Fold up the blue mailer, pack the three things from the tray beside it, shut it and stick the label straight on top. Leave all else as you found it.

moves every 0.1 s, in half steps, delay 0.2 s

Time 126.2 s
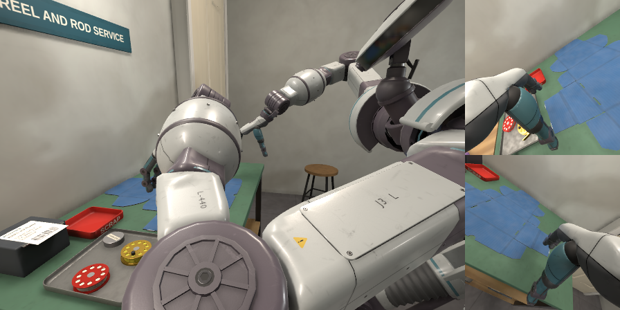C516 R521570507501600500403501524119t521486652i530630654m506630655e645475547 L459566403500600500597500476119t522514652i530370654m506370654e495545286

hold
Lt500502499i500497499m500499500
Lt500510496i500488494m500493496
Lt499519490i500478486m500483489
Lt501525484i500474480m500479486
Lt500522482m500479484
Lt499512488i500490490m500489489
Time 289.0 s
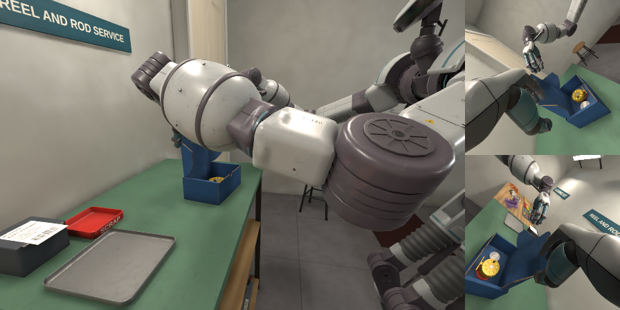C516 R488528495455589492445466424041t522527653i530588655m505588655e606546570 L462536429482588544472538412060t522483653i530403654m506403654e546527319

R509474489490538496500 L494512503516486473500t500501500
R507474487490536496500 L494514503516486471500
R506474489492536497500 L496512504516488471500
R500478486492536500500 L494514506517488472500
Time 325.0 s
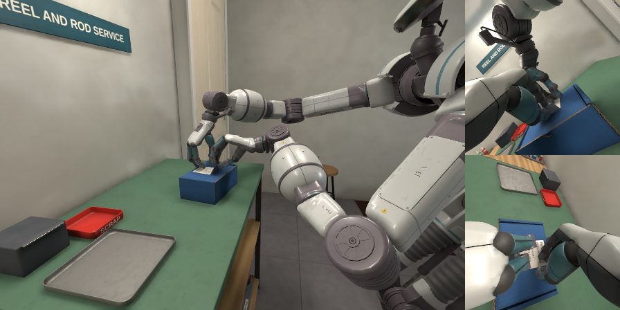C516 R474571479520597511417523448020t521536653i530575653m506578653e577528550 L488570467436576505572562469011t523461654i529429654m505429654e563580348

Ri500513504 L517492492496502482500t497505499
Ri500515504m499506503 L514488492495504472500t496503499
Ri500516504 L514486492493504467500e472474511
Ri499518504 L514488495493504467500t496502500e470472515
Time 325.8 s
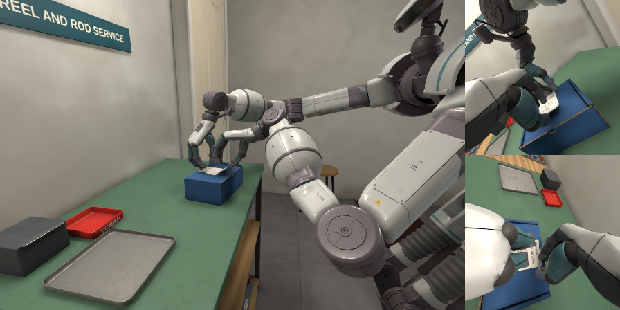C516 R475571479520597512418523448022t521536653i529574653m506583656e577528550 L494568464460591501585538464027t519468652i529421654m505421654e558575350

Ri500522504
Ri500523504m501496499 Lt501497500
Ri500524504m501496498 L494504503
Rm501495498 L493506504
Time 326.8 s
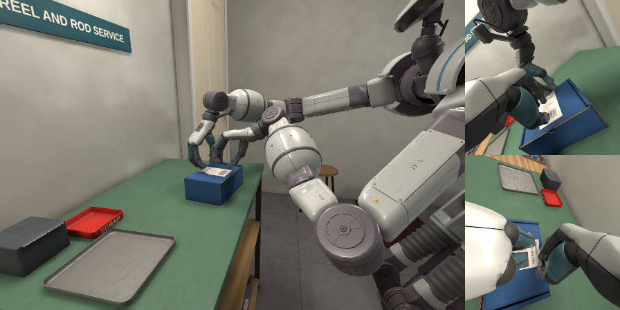C516 R475571479520597512418523448022t521536653i530575654m506582655e577528550 L494568465460592501585537464023t521464653i529421654m505421654e558575351

R511480514497506497500i500528503m500496498 L494502500500500497500
R517484517490516493500m500503501 L492498500503502483500
R518488516482524490500i500493499e521502524 L489492500506504472500
R520492514478528488500i500479498m500504502 L489490500506504466500
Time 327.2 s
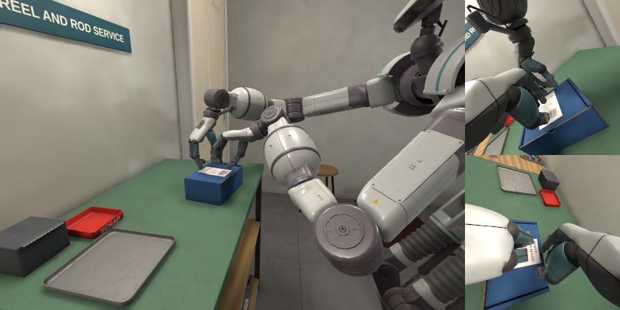C516 R477568482523597507415523452033t521536653i530604657m506576653e579527553 L493568465465594502587533464023t521464653i529421654m505421654e557574351

R521496516476528487500i500477497 L490492498508504465500
R522498515476526487500i500485498 L489494500508504465500
R521496513478526488500 L484492501506504466500
R521498513478528488500 L473494509502504465500
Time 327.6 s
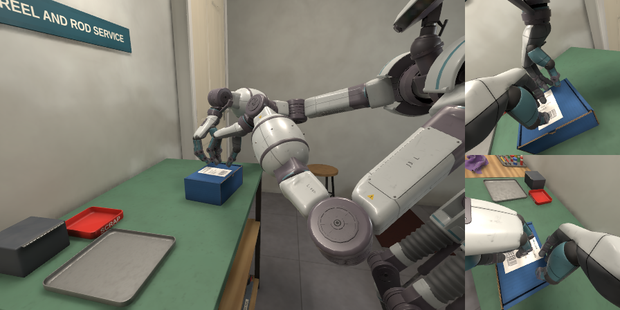C516 R482566484531594485409524466024t521536653i530581655m506579655e585530558 L491567465490599508592512462023t521464653i529421654m505421654e554571355

R522498515478528488500 L459500515496502465500
R522498515476526490500 L444502523491500467500
R520500514478526488500 L440508527488500470500
R517508512482522490500 L454518522492500480500
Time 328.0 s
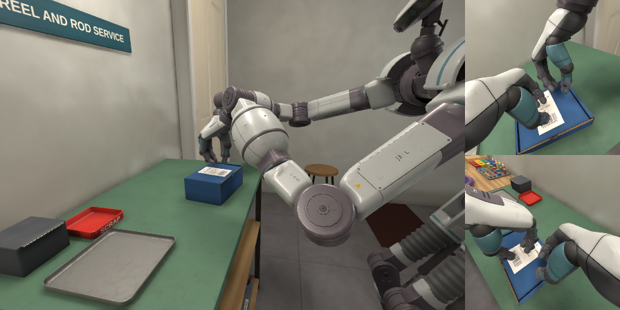C516 R487565486533587463406527481023t521536653i530580655m506579655e592535564 L484566468517598506591487461023t521464653i529421654m505421654e547565365

R513520507486514494500e527514516 L473528512494500491500
R508530500493508498500e517514509 L487534501
R504534499499502499500 L494530500
R501526499 L497522500
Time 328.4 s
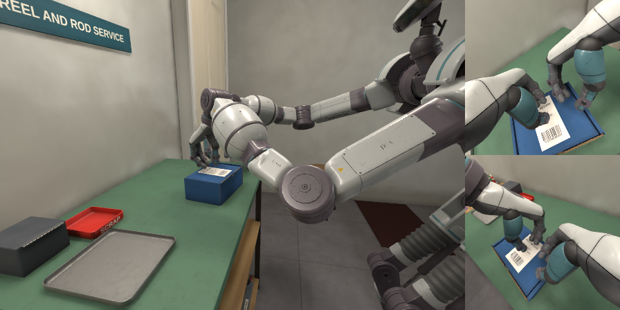C516 R490568487532581450405530489023t521536653i530580655m506579655e598539567 L478571471527596501589475461023t521464653i529421654m505421654e544561373

L500514500500500500500
R501516501 L500512500i501499501m500497502
Rm499504502 Li501498501m501496502
R501516501m499505503 L504512499e500502492
R501520501 L520514492m500495503
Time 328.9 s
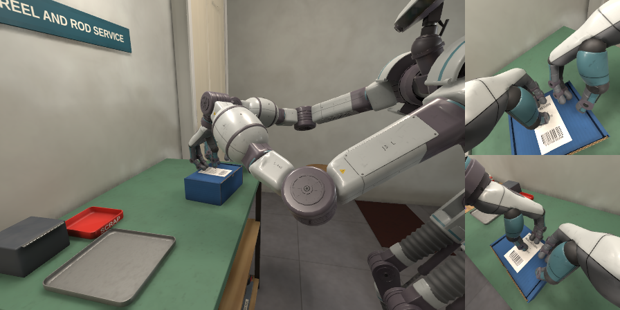C516 R489570487531581450405530489021t521536653i530580655m507576653e598540567 L477572471526597502589477461020t521464653i530423654m506424653e544561373

R501526501m498506504 L536516485i500497501m500495503
Rm498508504 L541516482i500498501
L543518481m500495503
Rm498510505 L543518481
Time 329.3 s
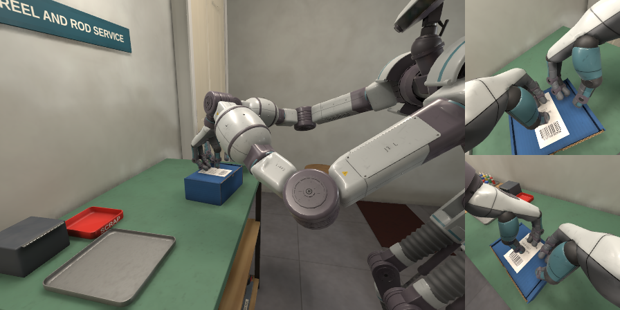C516 R489570487530581450405529489021t521536653i530580655m507575652e598540567 L482572469525597502589478461022t521464653i530420655m506422654e546564368

Rm498511505 L546522481i500505499
Rm497514506 L547524480i499509498
Rm497517507 L544522480i499508498m499498501
Rm497518507 L541520482i499503499
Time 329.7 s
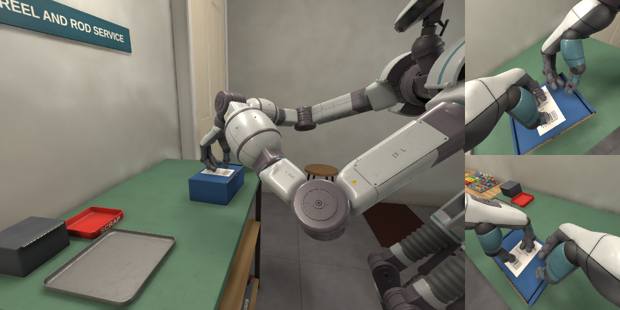C516 R490570486531581450405529489019t521536653i530580655m506572652e598540567 L491572465524597503590479461025t521464653i530418655m506420655e549568363

Rm497519507 L537518484i500501500m499497502
Rm497521507 L523516489i500499500
Rm497522507
Rm497523507 Li500499500m500496503
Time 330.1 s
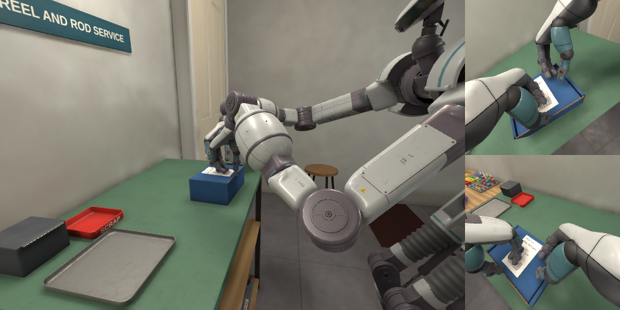C516 R490570486531581450405529489019t521536653i530580655m506573652e598540567 L499573461525597502589478461022t521464653i530422654m506421653e552570359

Rm497524508 L499516501
R497518506m497526508 L500508500
R497496506m497527508 L501482496m500495503
R498470507t500498501i500502500m498529507 L502458484t500503500i500497500m500492503
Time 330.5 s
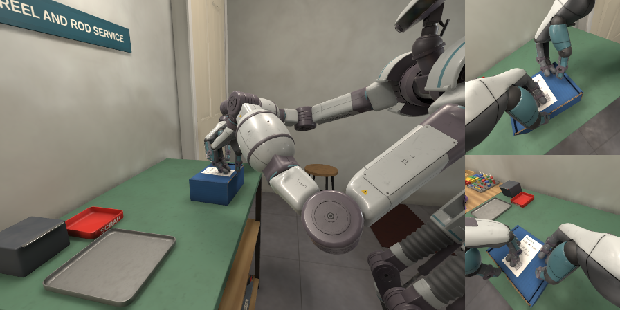C516 R490570486531581450405530489020t521536653i530580655m506574653e598540567 L500573461525597502589477461022t521464653i530421654m506422654e552570359

R508454514t500495500i500505500m498528503 L494444462501506499500t500506500i500493500m500493500e477452459
R525446523t500492500i500508500m500519499 L488446436500512497500t500509500i500490500m500493498e477438427
R546444539t500490500i500510500m502498497 L483448413500514500500t500511500i500489500m500493498e490448423
R557448553t500488500i500511500m502491496 L479452406500516500500t500511500i500489500m500491498e501466426
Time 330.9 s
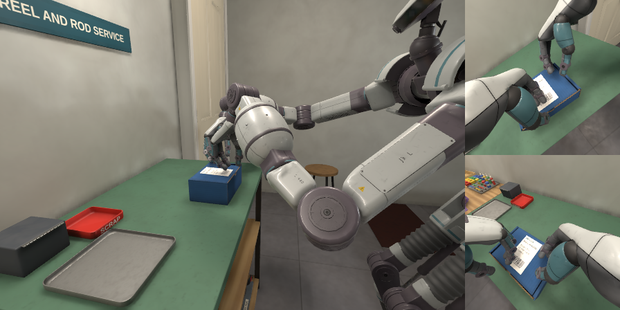C516 R491563489532581450406531489040t521534653i530583655m503604659e600536570 L499564455526596501588476458032t521467653i530417654m506413656e548562351

R563454562t500488500i500512500m502491497 L478456405501520499500t500512500i500489500m500490499e506464425
R561456563499500499500t500488500i500512500m501500498 L475460405500520497500t500512500i500489500m500489500e504444412
R560454562t500488500i500511500m500507499 L473460403499518499500t501512500i500489500m500489500e506440414
R557458553t501488500i500511500m500510499 L477462411500516500500t501512500i500489500m500489500
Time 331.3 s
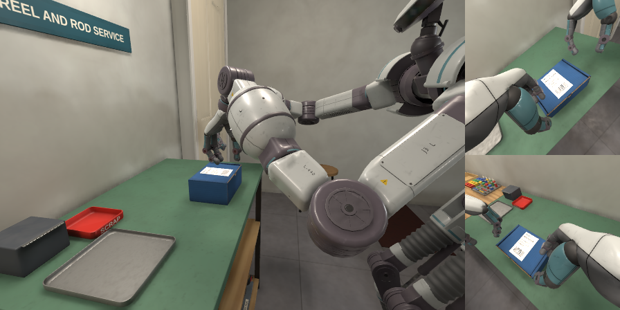C516 R504552500531581450405530490057t521520653i530596655m506599655e612531580 L495554435526596497581476447058t521481653i530403654m506403654e549552334

R535474533t501488500i500511500m500511500 L488478447500510500500t500512500i500488500m500489500
Rt500488500i500511500m500511500 L496492484t500512500i500488500m500489500
Rt500489500i500510500m500510500 Lt500510500i500490500m500490500
Rt500493500 Lt500506500m500494500
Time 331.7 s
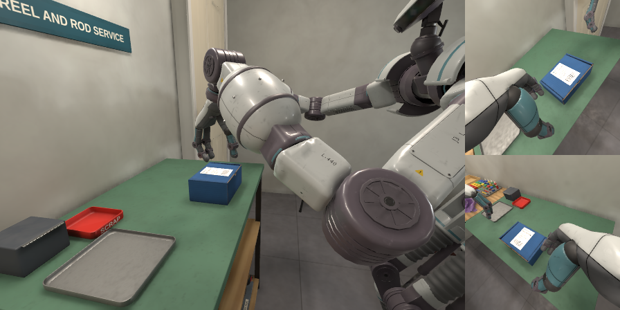C516 R514544509531581450405530490084t522506653i530610655m506610655e620528585 L491547420526597495576477439086t521495653i530389654m506389654e550547325

Li500498500
hold
R503498500m500501500 L504500499
R503500500 L504498499
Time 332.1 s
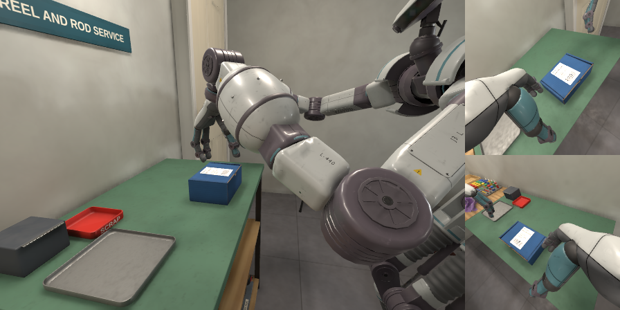C516 R513544509532581450406531489101t521497653i530618655m506618654e619528585 L491547420526596495576476440102t521503653i530381654m505381654e550547325

R503500500 L504498499
hold
hold
hold
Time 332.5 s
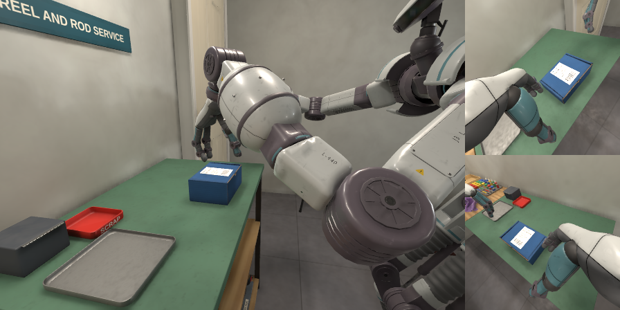C516 R514544509532581450406531489101t521497653i530618655m506619654e620528586 L492547420526596495576476440102t521503653i530381654m505381654e550547325

hold
hold
hold
hold
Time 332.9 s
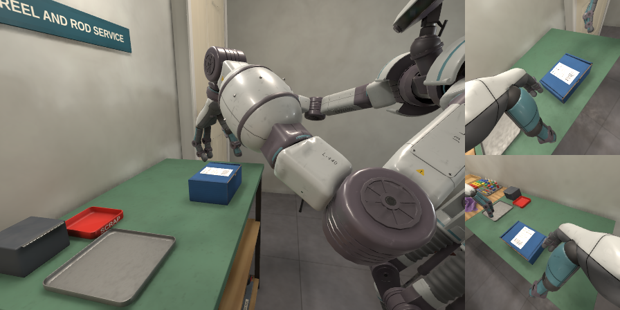C516 R514544509532581450406531489101t521497653i530618655m506619654e620528586 L492547420526596495576476440102t521503653i530381654m505381654e550547325

hold
hold
hold
hold
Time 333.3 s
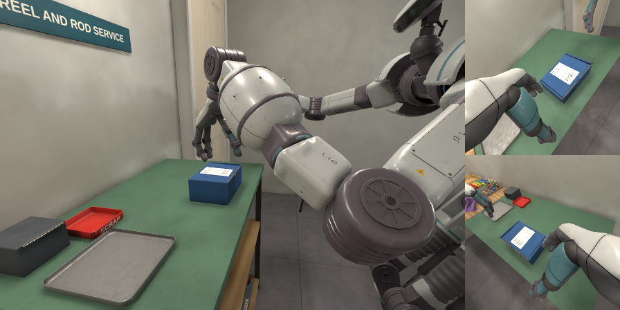C516 R514544509532581450406531489101t521497653i530618655m506619654e620528586 L492547420526596495576476440102t521503653i530381654m505381654e550547325

done
